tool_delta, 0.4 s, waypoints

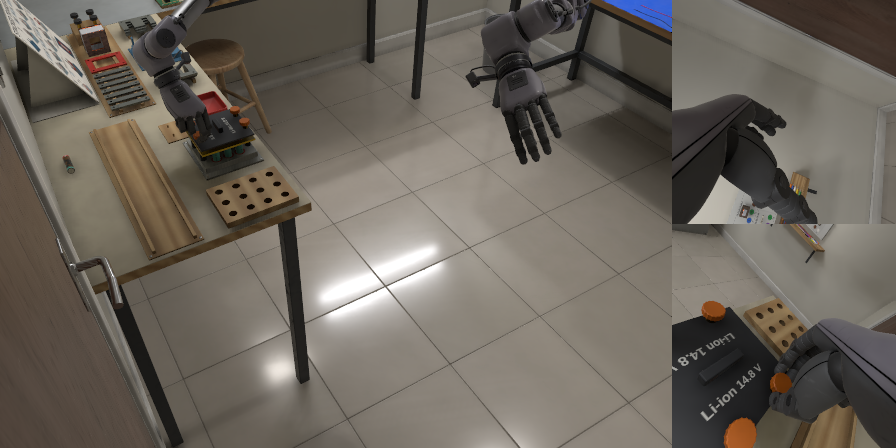R -364 877 1265, -1 100 1, 72 1 -69, 19, tips 14 31 124, 22 65 125, 5 64 125, -11 40 63, -27 38 56. L 333 660 887, 39 78 -49, 32 39 87, 96, tips 15 12 123, 26 -105 124, 5 -106 125, -16 -106 122, -40 -102 103. Base. Camera 1778, -1 69 73, 100 2 0

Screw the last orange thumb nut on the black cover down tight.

R501502500499501592485t502508498i500495499m500495499r500500495l500501497 L500500500500500500500 B500500500
